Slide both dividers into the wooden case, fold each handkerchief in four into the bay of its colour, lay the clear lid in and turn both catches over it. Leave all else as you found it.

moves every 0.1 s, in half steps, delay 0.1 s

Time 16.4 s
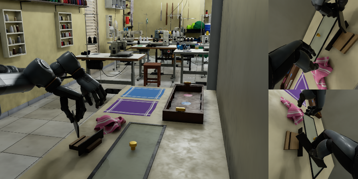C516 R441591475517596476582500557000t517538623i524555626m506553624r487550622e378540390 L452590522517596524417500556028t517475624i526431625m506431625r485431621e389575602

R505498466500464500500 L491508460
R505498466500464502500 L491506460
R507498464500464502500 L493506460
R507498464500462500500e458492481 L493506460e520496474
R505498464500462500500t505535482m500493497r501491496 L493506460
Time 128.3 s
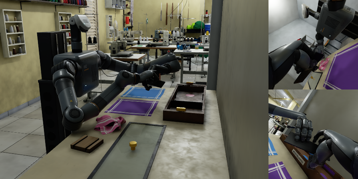C516 R529592613561570538566429525031t517513609i527578610m506544575r487540566e427611529 L523588628454564438570569519000t517463623i524446625m506448623r487451621e501591715

Li498523488m500507497
hold
hold
R500502500i500501501
Rt500498504i500504506m500500505r500500502
Rt500491511i501513512m500504522r500499516
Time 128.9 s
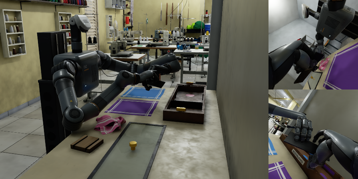C516 R530592613561569538565429525033t517513610i527580612m506544576r487540567e427611529 L523587628454564438570569519000t517463623i524446625m506448623r487451621e501591715

Rt500481513i502521512m500526542r500514541
Rt500478509i502521507m500551543r497544551
Ri501511502m500557525r495559536
Rm500541507r496551513 Li498525487m500505497r500502499
Rt500497499i500501500m500520499r498526500 Lt503468484r500502499
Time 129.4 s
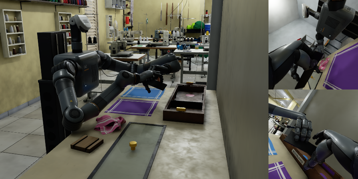C516 R530592613561569538565429525096t517489623i529605624m506602625r483595623e427611529 L523587628454564438570569519000t518463623i524445625m506448623r487453620e501591715

Rm500506499r499513498
Rm500501500
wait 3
Lt503468484m500506497r500505498
hold
hold
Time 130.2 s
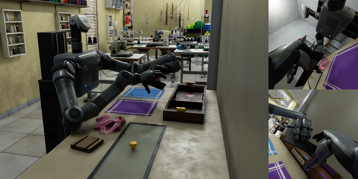C516 R530592613561569538565429525096t517487622i529606624m506607625r482607621e427611529 L523587628454564438570569519000t518463623i524445625m506448623r487452620e501591715

hold
hold
hold
hold
hold
Lt502469485r500506497
hold
hold
hold
hold
hold
hold
hold
hold
hold
hold
hold
Lt502469485r501507496
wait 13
Lt501469485
hold
hold
hold
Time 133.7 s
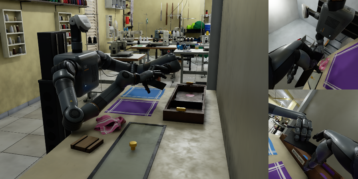C516 R530592613561569538565429525096t517487622i529606624m506607625r482607621e427611529 L523587628454564438570569519000t517463623i524445625m506448623r487453620e501591715

hold
hold
hold
hold
hold
hold
hold
Lt501470486m500505498r501508495
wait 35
Lt500470486m500505497
hold
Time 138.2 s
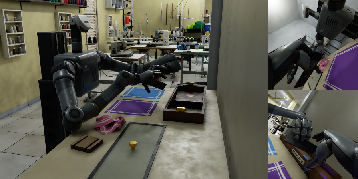C516 R530592613561569538565429525096t517487622i529606624m506607625r482607621e427611529 L523587628454564438570569519000t517463623i524445625m506449624r487454619e501591715

hold
hold
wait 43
R500494500e501494502 L500494500i498525487m500504498r501508495e500494500
R500484500e501484502 L500482500e500482500
R498470501e500470500 L498470501e500470500
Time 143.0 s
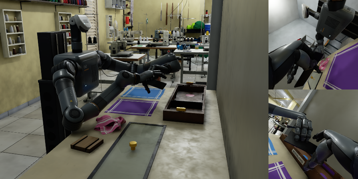C516 R530591613561569538565429525096t517487622i529606624m506607625r482607621e427609529 L523586628454564438570569519000t517464623i524446625m506449623r487454619e501590714

R498460501e502460499 L498460501e500462500
R498450501e506454498 L500450500e502456499
R500450500e506454498 L500450500e502456499
R500458500e502458499 L500458500e500460500
R500460500e500460500 L500460500e500460500
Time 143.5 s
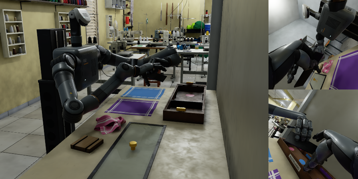C516 R529579613561569538565429525096t517487622i529606624m506607625r482607621e428597528 L523574628454564438570569519000t517464623i524446625m506449623r487454619e501578714

R500460500e500460500 L500460500e500460500
R500460500e500460500 L500460500e500460500
R499462498e498462501 L498462501e500462500
R499462498e498462501 L498462501e500462500
R500462500e500462500 L500460500e500460500
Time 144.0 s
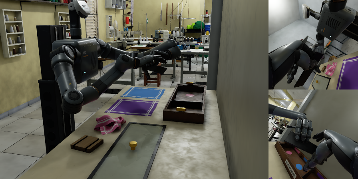C516 R529568613561570538565429525096t517487622i529606624m506607625r482607621e428587528 L523564628454564438570569519000t517464623i524446625m506449623r487454619e501568715

R500462500e500462500 L500460500e500462500
R500464500e500462500 L500464500e499464498
R500464500e498462501 L500464500e500464500
R500460500e501462502 L500462500e500460500
R498462501e499462502 L499462498e500460500
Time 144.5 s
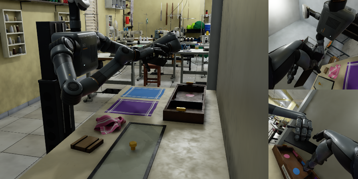C516 R530558613561569538565429525096t517487622i529606624m506607625r482607621e428576528 L523553628454564438570569519000t517464623i524446625m506449623r487454619e501557714

R498470501e495464504 L500468500e498462501
R500482500e495476504 L498482501e498474501
L498494501
hold
hold
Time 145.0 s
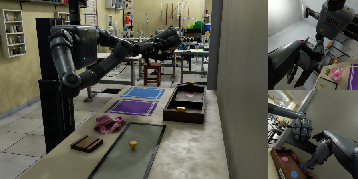C516 R529552613561569538565429525096t517487622i529606624m506607625r482607621e427571529 L523548628454564438570569519000t517464623i524446625m506449623r487454619e501551715

hold
hold
R498498501
L501500502
L506514519
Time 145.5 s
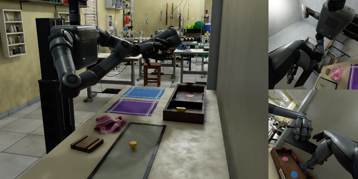C516 R529552613561569538565429525096t517487622i529606624m506607625r482607621e427571529 L523547628454564438570569519000t517464623i524446625m506449623r487454619e501551715

L513532538502498499500
L525542543507494496500
L536546537512490490500
L545546526517484487500
L549546519522482483500
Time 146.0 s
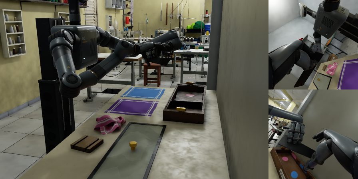C516 R529552613561569538565429525096t517487622i529606624m506607625r482607621e427571529 L530558637460570440571564528000t517464623i524446625m506449623r487454619e499552719

L553544516523480480500e503480510
L553544516523478480500e503480510
L553544517523480480500e500484508
L553546516521480481500e503488503
L552546514521480481500
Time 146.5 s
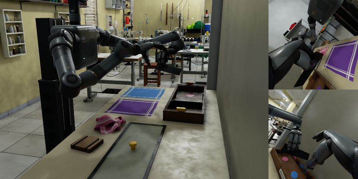C516 R529552613561569538565429525096t517487622i529606624m506607625r482607621e427571529 L545571642484586452573543553000t517464623i524446625m506449623r487454619e500547720

L553546516523478480500
L553546516523478480500
L553544516521480481500
L554546513521480481500
L552546512524480482500
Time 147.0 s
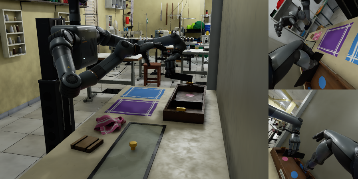C516 R529552613561569538565429525096t517487622i529606624m506607625r482607621e427571529 L561584646507595470565518574000t517464623i524446625m506449623r487454619e501546719

L545540512520482484500
L538532509516484485500
L527524507512488490500
L516514504508494493500
L507506502
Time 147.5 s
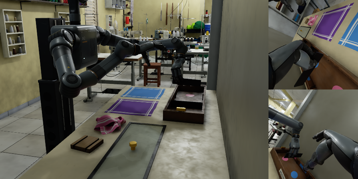C516 R529552613561569538565429525096t517487622i529606624m506607625r482607621e427571529 L572594650521597488555499584000t517464623i524446625m506449623r487454619e502546717

L502500499
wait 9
L500500500
hold
hold
hold
hold
hold
hold
Lt500470487i498525487r501508494
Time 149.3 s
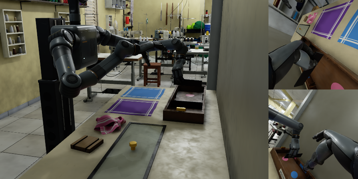C516 R529552613561569538565429525096t517487622i529606624m506607625r482607621e427571529 L573594650522597489554497584000t517464623i524446625m506449623r487454619e502546716

hold
hold
Lt501469486m500503499r501507496
hold
hold
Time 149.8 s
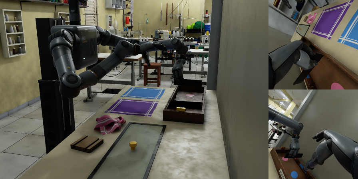C516 R529552613561569538565429525096t517487622i529606624m506607625r482607621e427571529 L573594650522597489554497584000t516465624i524447625m506449623r487453618e502546716

hold
hold
hold
hold
hold
hold
hold
hold
hold
Lt502468486
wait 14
Lt503468485i498523488r500506496
hold
hold
hold
hold
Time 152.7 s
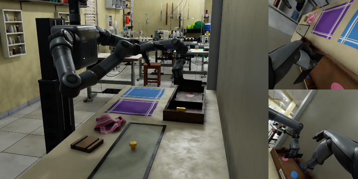C516 R529552613561569538565429525096t517487622i529606624m506607625r482607621e427571529 L573594650522597489554497584000t517464624i524447625m506449623r487453618e502546716

hold
hold
hold
hold
hold
hold
hold
hold
hold
hold
hold
hold
hold
hold
hold
hold
Lr500505497
hold
hold
hold
hold
hold
hold
hold
hold
hold
hold
hold
hold
hold
hold
hold
hold
hold
hold
hold
hold
Lt504468485m500504498
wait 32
L500500500500498500500
L502506499502492499500
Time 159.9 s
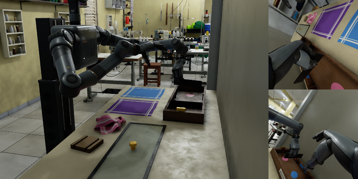C516 R529552613561569538565429525096t517487622i529606624m506607625r482607621e427571529 L573594650522597489554497584000t517464623i524447625m506449623r487452618e502546716

L505512496502484501500m500505497r500504497
L509518495502482501500
L509522495504484501500e501500498
L509526495502488501500
L511526497
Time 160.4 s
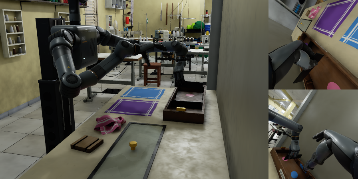C516 R529552613561569538565429525096t517487622i529606624m506607625r482607621e427571529 L575599649522597495543495590000t517464623i524447625m506449623r487452618e502547716

L508518498
hold
L500498500502500499500
hold
hold
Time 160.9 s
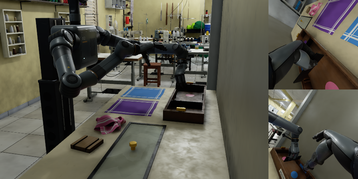C516 R529552613561569538565429525096t517487622i529606624m506607625r482607621e427571529 L576602648522597496541495591000t517464623i524447625m506449623r487452618e503548714

hold
Lt504467484r500504498
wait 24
L500500500
L501504502498498501500
L499508502
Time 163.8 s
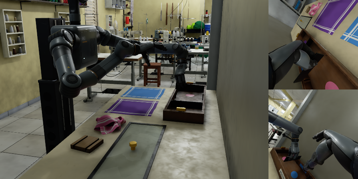C516 R529552613561569538565429525096t517487622i529606624m506607625r482607621e427571529 L576602648522597496541495591000t517464623i524447625m506448623r487451618e503548714

L499508502498498501500
L500508500
L499508498
L499506496
L499506496
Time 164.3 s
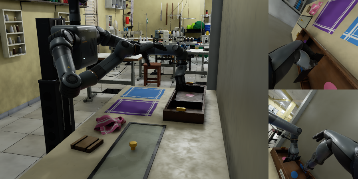C516 R529552613561569538565429525096t517487622i529606624m506607625r482607621e427571529 L576604649522598495540496592000t517464623i524447625m506448623r487451618e502549714

L501506498
L503506503
L506504505
L503506503
L502508499499500498500
